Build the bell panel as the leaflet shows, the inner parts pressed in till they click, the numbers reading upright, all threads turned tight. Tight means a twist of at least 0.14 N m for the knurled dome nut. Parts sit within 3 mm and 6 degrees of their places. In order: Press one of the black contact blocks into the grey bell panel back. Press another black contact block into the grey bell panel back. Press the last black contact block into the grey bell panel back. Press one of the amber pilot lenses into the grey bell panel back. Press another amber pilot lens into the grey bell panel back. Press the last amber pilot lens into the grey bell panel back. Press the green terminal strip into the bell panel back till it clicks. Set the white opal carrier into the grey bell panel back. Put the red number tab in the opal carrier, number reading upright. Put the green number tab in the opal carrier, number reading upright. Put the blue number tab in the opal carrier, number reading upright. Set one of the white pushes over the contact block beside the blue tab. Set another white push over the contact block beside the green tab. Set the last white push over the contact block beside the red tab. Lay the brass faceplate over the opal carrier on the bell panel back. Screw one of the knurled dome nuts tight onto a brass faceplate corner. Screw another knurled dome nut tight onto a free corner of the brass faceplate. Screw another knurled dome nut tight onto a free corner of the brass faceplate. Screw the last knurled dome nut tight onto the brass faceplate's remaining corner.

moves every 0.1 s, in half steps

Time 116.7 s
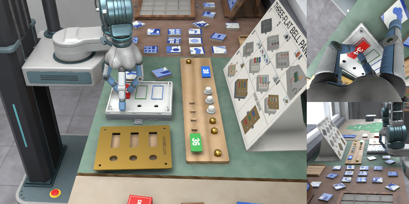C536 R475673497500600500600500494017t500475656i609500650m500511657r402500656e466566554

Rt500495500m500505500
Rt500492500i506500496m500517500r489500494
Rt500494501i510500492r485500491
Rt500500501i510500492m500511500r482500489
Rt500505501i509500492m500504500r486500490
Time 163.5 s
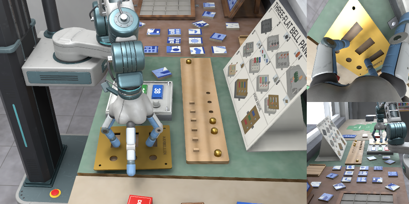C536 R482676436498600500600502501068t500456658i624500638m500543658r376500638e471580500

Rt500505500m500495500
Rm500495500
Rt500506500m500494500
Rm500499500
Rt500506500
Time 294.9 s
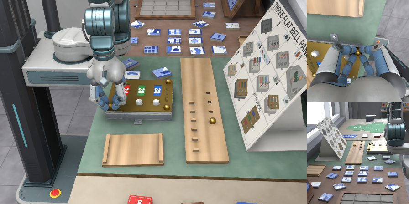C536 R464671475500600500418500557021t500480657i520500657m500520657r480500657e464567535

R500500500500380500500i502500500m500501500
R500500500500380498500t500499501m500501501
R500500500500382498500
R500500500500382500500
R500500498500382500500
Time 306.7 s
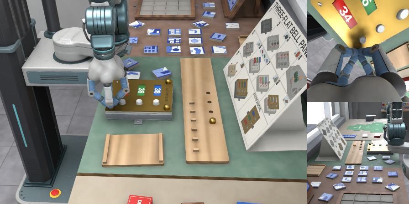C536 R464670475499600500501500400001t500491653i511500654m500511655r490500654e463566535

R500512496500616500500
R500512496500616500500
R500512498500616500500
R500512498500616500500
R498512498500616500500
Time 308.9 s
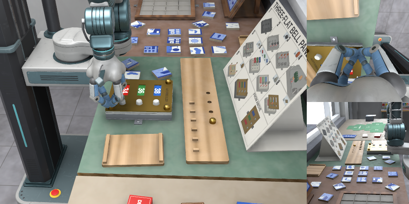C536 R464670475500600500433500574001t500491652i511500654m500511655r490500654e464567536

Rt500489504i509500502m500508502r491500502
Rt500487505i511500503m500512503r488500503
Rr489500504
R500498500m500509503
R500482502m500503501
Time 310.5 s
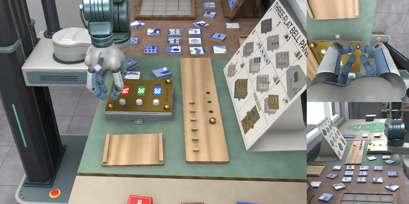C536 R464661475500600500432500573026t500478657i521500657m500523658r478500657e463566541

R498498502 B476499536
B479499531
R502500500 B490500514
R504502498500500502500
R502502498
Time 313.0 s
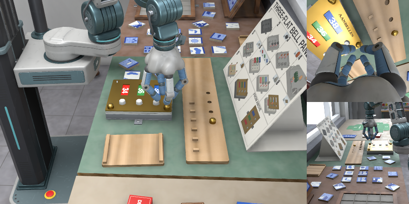C536 R507662470500600501532501405026t500478657i521500657m500523658r478500657e469571525

R564514485498390498500
R564518483500390500500
R564520483500390500500
R564522485500390498500
R562518485500390498500
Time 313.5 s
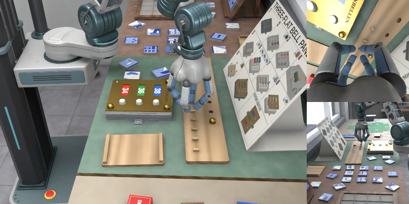C536 R524667466499600500598501478026t500478657i521500657m500523658r478500657e478577515

R562516485500390498500
R560512487500398498500
R552510488500410498500
R538506490498434498500
R522502492498460498500
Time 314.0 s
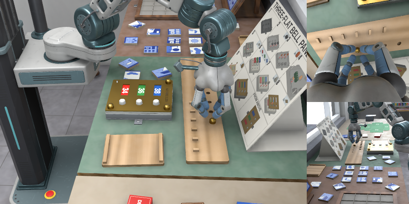C536 R539670462500600500580500560026t500478657i521500657m500523658r478500657e486584507

R510500498500482500500
R502500500500494500500
R500502500
hold
hold
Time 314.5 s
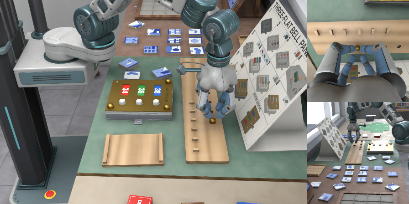C536 R540671462500600500575500567026t500478657i521500657m500523658r478500657e487585507

R500510498500502500500
R500518498
R498524498500502500500
R498526500
R500522500
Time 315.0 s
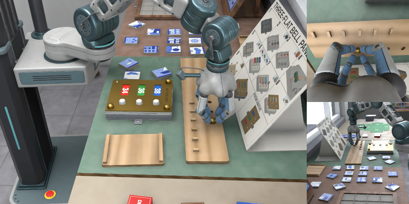C536 R540675462500600500575500566026t500478657i521500657m500523658r478500657e488587506

R500514498
R498506492
R496502482
R496500466
R494500450
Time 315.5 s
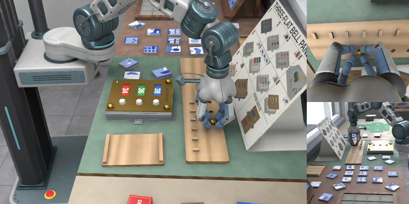C536 R539677458500600500576500566026t500478657i522500657m500523658r478500657e488589503

R493500432500498500500
R489500416
R487502408
R489502406500498498500m500499500
R491500422
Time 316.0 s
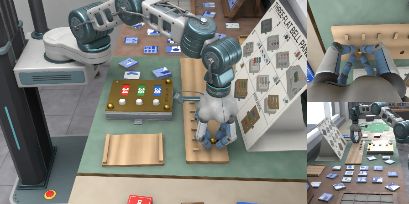C536 R537677436500600500575500567026t500478657i522500657m500523658r478500657e488603488

R493500438498498500500
R494500452
R496502470e494580470
R496502488e494542482
Ri500500501
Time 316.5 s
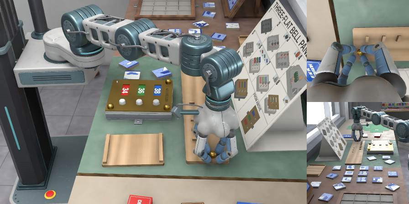C536 R535677425500600500574500567025t500478657i522500657m500522658r478500657e487621478

hold
hold
hold
hold
Rm500500499
R494500496e502480506
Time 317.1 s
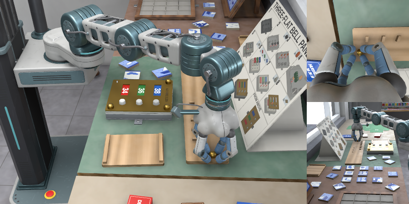C536 R535677425500600500574500567025t500478657i522500658m500522658r478500657e487621478

R482500494e502456514
R464500494500498500500i500500499e490436520
R446500496e480430522
R438500497m500500501e476436524
R442500501500498500500i501500500
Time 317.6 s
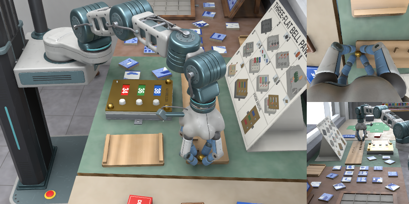C536 R524678424500600500573500568025t500478657i521500657m500522657r478500657e483607483

R456500504
R472500502500498500500
R492500500502500498500
R506500498504500496500
R508502498506500494500
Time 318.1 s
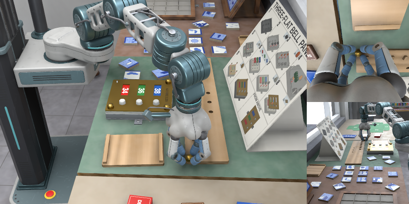C536 R519677424502600501573497569025t500478657i522500657m500522658r478500657e480602484

R502504498508500492500
R496504500508500492500
hold
hold
Rm500500499
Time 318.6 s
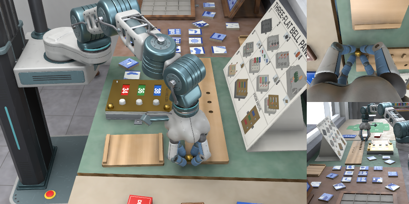C536 R519678424507600506572491568025t500478657i522500657m500522658r478500657e476604479

hold
hold
R500500500500500498500t500505500i496500500m500496500r505500500
hold
Rt500505500i496500500r505500500
Rt500505500i496500500m500496500r505500500
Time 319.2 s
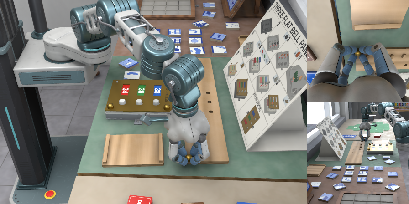C536 R519678424508600506572490568018t500482657i519500657m500519657r482500658e475603479

Rt500503500i496500500m500496500r503500500
Rt500501499i498500499m500498499r503500499
Rt500504498i494500497m500494497r507500496
Rt500507496i490500494m500489494r512500493
Rt500508496i488500494m500488494r513500493
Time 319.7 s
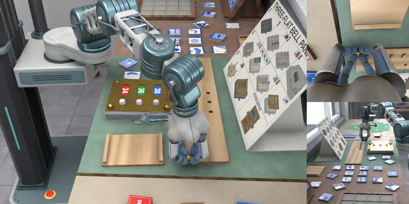C536 R519678424508600506572490568015t500484657i517500657m500518657r484500657e475603479

Rr512500494e496492494
Re488482488
Re486482486
Re484488486
Re482494484
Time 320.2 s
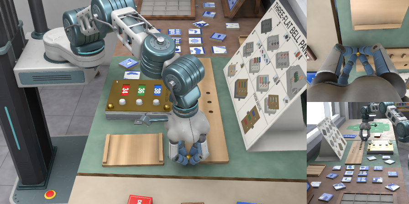C536 R519678424507600506572490568014t500485657i517500657m500517657r484500657e473600476

Re482498484
Re482502484
Re482508484
R500500500e482514484
Re488510490
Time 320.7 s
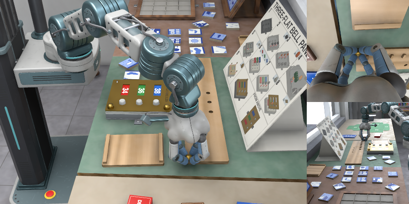C536 R519678424507600506572491568014t500485657i517500657m500517657r484500657e468601473

R500494502
R498480506500498500500
R492462514500494500500
R476448540500482500500
R457446570500468502500
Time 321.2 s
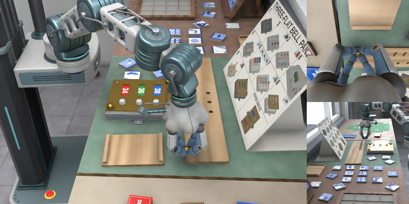C536 R517671428507600506568491573014t500485657i517500657m500517657r484500657e464595475

R443462593498458502500
R437486607498454500500
R433498613500450502500
R431500613502450502500
R433500613502450502500
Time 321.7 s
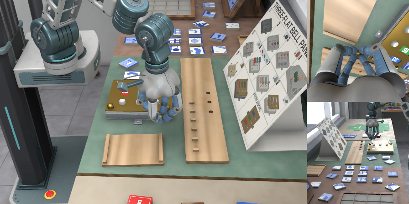C536 R500666455504600507532493595014t500485657i517500657m500517657r484500657e446575494

R433500611502450502500
R433498611502450502500e427472555
R435500613502450502500e426476553
R433500613502450502500
R435500613504450502500
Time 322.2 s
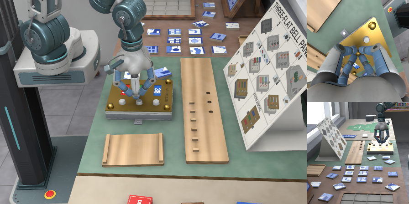C536 R481666485500600507486493599014t500485657i517500657m500517657r484500657e425567510

R437500611504452502500
R439500603504454502500
R453506582504464502500
R470512554504476502500
R486510528504488502500
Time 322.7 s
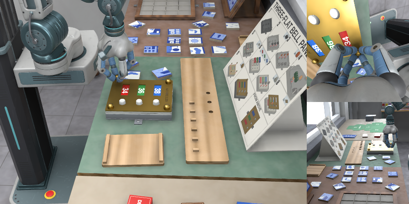C536 R467668508496600508452492587014t500485657i517500657m500517657r484500657e409566517

hold
hold
hold
R500502500
hold
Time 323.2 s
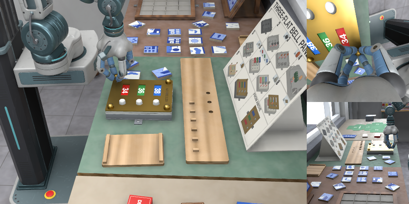C536 R466668510496600509451490587014t500485657i517500657m500517657r484500657e409566517

hold
hold
R502502498500458500500
R504506498500416500500
R504510500500402500500
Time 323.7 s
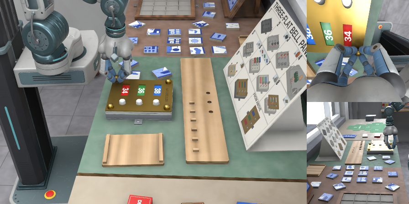C536 R467670509493600507421490561014t500485657i517500657m500517657r484500657e411566516

R502510502500410500500
R500508500500454500500
R500506500498506498500
R498502500496554496500
R496502502494588494500
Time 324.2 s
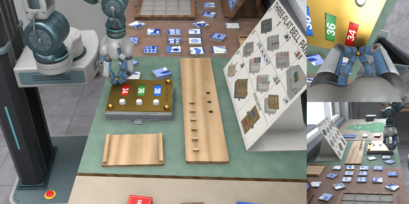C536 R467671510494600504419493558014t500485657i517500657m500517657r484500657e412566516

R498502500494606494500
R498500500492612494500
R498500502492612496500e482500498
R498500502494612498500
R500500500496612500500
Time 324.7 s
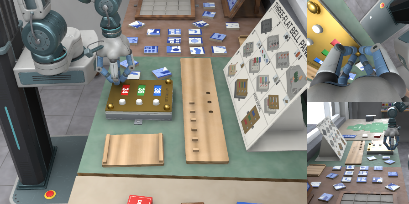C536 R466671510501600500508500600014t500484657i517500657m500517657r484500657e407566516

R500500500500614502500
R500498500500614500500
R500500500500612500500
R500500500500612500500
R502500500500612502500i488500494m501490495r511500494
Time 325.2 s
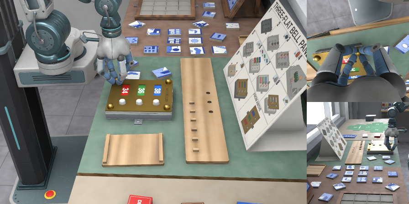C536 R466671510501600500590500543014t500484657i517500657m500517657r484500657e406566517

R502500500500612502500
R502500500500612500500
R502500500500614500500
R502500500500614500500
R502500500500612500500
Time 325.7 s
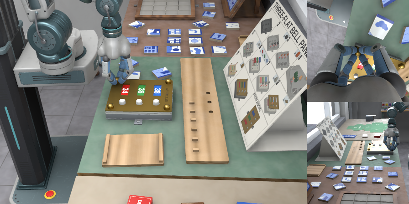C536 R466672510500600500582500443014t500484657i517500657m500517656r484500657e407566517

R502500500500612500500
R502500500500612500500
R502500500500612500500m501491496r511500495
R502500498500614500500
R502500498500614500500
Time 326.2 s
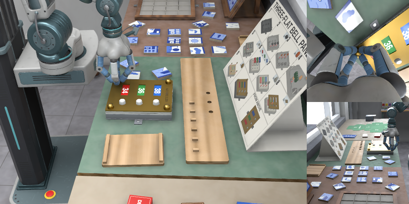C536 R466672510499600500492500400014t500484657i516500657m500517656r484500657e407566517

R500500498500612500500e500500508
R500500498500612500500e498502510
R500500498498614500500e500500512
R500500498498614500500e502498512
R500500498500612500500e502500514
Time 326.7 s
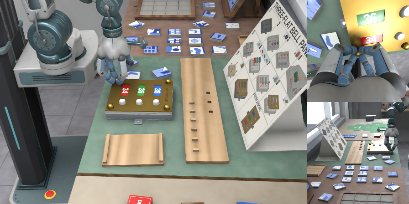C536 R466672510500600500410500456014t500484657i516500657m500517656r484500657e407567517

R500500498500606500500e500502516
R500500500498568500500e500500516
Re500500514
Re500500516
Re500500516
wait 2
R500496500t500505498i492500496m501493497r509500496
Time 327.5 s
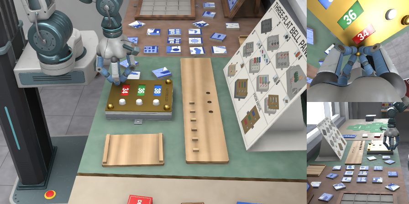C536 R467672510500600500400500495014t500484657i516500657m500517657r484500657e407567517

R500494500t500502499i497500499m500498499r503500499
R500494498500490500500t500499500i501500500m500501500r499500500e498494494
R500492498500472500500t500497500i503500500m500503500r497500500
R498494500500438498500t500496500i503500500m500503500r497500500
R500500500500406498500m500501500
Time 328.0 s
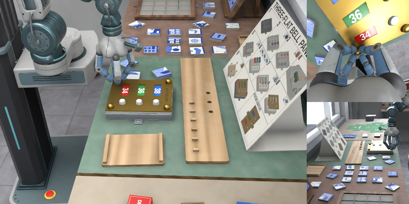C536 R466670510500600500404500472019t500481657i519500657m500520657r481500658e406566516

R500502500500390500500t500498500m500501500r498500500
R500500500500388500500i501500500
R500500500500388500500t500499500i501500500
R500500500500386500500i501500500m500501500
R500500500500386502500
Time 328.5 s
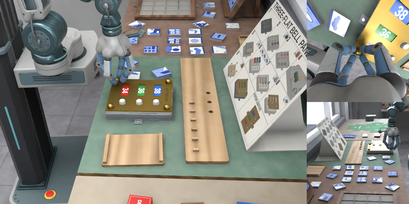C536 R466670510500600500475500403023t500479657i521500657m500521657r479500658e406567516

R500500500500388502500
R500500500500388500500
R500500500502388500500
R500500502502386500500
R500500500500386500500
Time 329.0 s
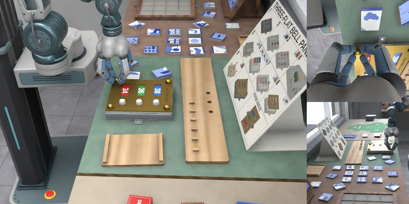C536 R466670510500600500571500430023t500479657i521500657m500521657r479500658e406567517

R500500500500388500500
R500500500500388500500
R502500500500388500500
R500500500500388500500
R500500500500388500500
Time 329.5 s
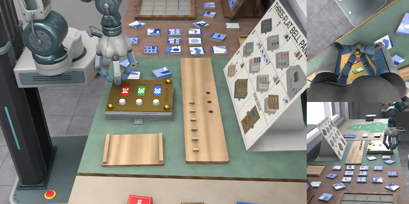C536 R466670510500600500596500527023t500479657i521500657m500521657r479500658e406567517

R500500500500386500500
R500500500500386500500
R500500500500388500500
R500500500500388498500
R500498500500388498500
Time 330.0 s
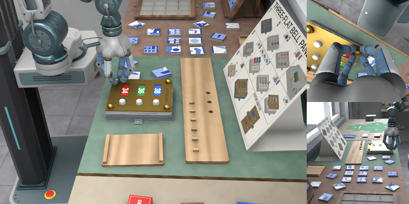C536 R467671510500600500525500597023t500479657i521500657m500521657r479500658e406567517

R500498500500388500500
R500500500500386500500
R500502500500386500500
R500500500500388500500
R500500500500388500500
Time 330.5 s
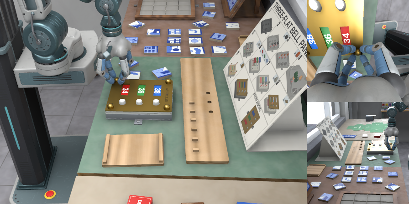C536 R466670510500600501429499570023t500479657i521500657m500521657r479500658e406567517

R500502500500394498500
R500502500500434498500
R500500500500476500500
hold
hold
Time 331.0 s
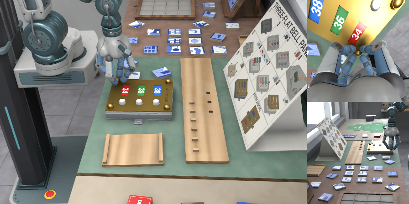C536 R466671510500600501404500527023t500479657i521500657m500521657r479500658e406567517

R500502500t500505500i496500500m500496500r506500499
R500504500500502500500
R500502500500512500500t500505500i496500500m500496501r506500500
R500500500500528500500i496500500m500501500r499500500
R500500500500566500500t500502499i497500499m500497499r504500498
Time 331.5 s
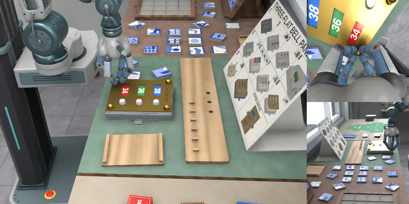C536 R467671510500600501409500542017t500483658i518500658m500519658r482500658e407567517

R500502500500602500500t500505497i492500496m500492496r509500495
R500502500500618500500t500507496i489500494m500487494r514500493
R500500500500620500500i489500494
R500500502500620502500r512500494e504498498
R500500502500620502500
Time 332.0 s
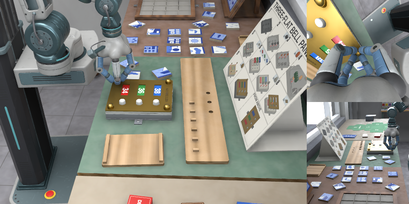C536 R466671510500600500494500600013t500485656i516500657m500517657r484500657e406567517

R500500500500622500500
R500500500500622500500
R500500500500620500500
R502502500500620502500
R502500500500622502500
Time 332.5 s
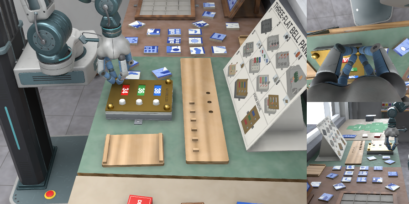C536 R466671510500600500587500548013t500485656i516500657m500517657r484500657e406567517

R502500500500622500500
R502502500500622500500
R502502500500620500500
R502500500500620500500
R502500498500622500500
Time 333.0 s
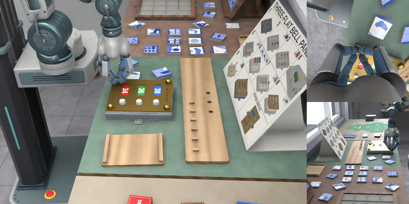C536 R466671510500600500582500442013t500485657i516500657m500517657r484500657e406567517

R502502498500622500500
R502502498500622500500
R502500498498622500500
R502502498498622500500e502500508
R500502498500620500500e502500510
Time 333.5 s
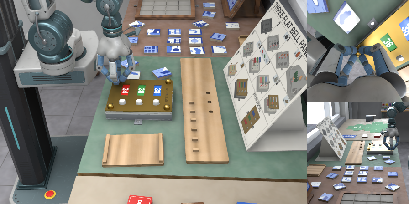C536 R466671510499600500483500401013t500485656i516500657m500517657r484500657e407567517

R500500498500620498500e500500512
R500502498500622500500e500500512
R500502498498622500500e504500514
R500502498498622500500r511501495e502500516
R500502498498614500500e502500516
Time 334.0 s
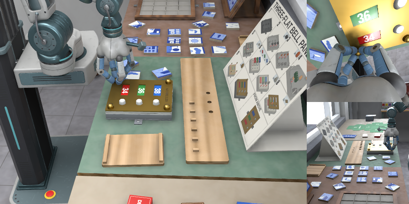C536 R467671510500600500404500472013t500485656i516500657m500517657r484500657e407567517

R498502498500572500500e502500518
R498502498500526500500e502498518
Re502500516
Re502500516
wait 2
R500500500t500504498i492500496m500492496r509501496
R500498500498498500500t500501500i497500499m500497499r503500499
